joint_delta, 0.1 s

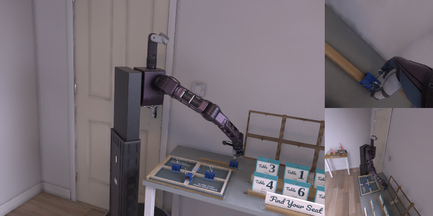R joints 57 55 -100 55 -32 29 97, 500 -356 52, 0 -1 -100, 76 65 0, 12, tips 13 22 91, 14 56 92, 5 37 62, -9 34 56, -18 33 50. Torso joints 761. Base. Camera -768 -1685 838, 46 85 -26, 89 -46 6

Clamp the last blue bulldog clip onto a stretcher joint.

R496496507482509518494496t501503497i502491495m500500498r500500498l501500499 B500500500
